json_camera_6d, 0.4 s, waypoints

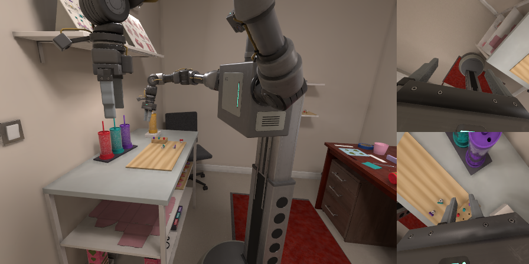R -369 -89 1425, -18 98 9, -78 -19 60, 28. L -192 -57 458, -2 96 28, -22 -28 93, 110. Base. Camera 1380, 2 -96 -28
{"right": {"position": [-0.369, -0.089, 1.425], "rotation": [-0.603, -0.038, -0.797, -0.777, -0.195, 0.598], "gripper": 0.028}, "left": {"position": [-0.192, -0.057, 0.458], "rotation": [-0.976, 0.045, -0.214, -0.217, -0.282, 0.934], "gripper": 0.110}, "base": [0.000, 0.000, 0.000]}

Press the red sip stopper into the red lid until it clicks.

{"right": {"position": [-0.262, 0.010, 1.503], "rotation": [-0.321, 0.259, -0.911, -0.947, -0.104, 0.304], "gripper": 0.028}, "left": {"position": [-0.192, -0.057, 0.458], "rotation": [-0.976, 0.045, -0.214, -0.218, -0.282, 0.934], "gripper": 0.110}, "base": [0.000, 0.000, 0.000]}
